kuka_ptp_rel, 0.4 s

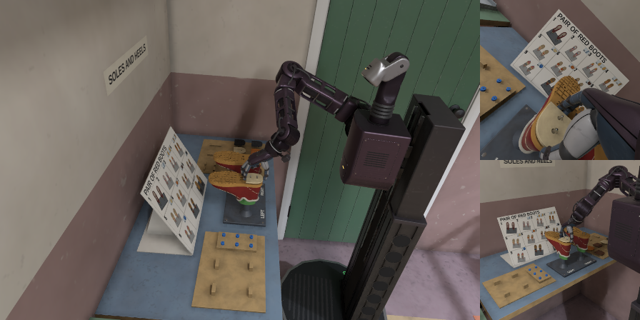R joints 115 13 -117 125 59 -69 113, 427 43 950, -1 1 -100, 99 15 -1, 60, tips 13 6 104, 20 79 107, 6 78 105, -9 36 47, -18 35 43. Torso joints 629. Base. Camera 350 1012 1676, 12 -82 -56, -98 -18 6

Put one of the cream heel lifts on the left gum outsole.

PTP_REL {A1 0.78, A2 0.25, A3 0.53, A4 -0.12, A5 1.15, A6 0.12, A7 -0.77}
GRIP(66.8)
SET_thumb({thumb_x -0.1, thumb_y -6.5, thumb_z 0.0})
SET_index({index_x 0.1, index_y 0.2, index_z -0.7})
SET_middle({middle_x 0.0, middle_y 1.5, middle_z 0.0})
SET_ring({ring_x 0.1, ring_y -0.7, ring_z 2.6})
SET_little({little_x 0.2, little_y -1.0, little_z 1.6})
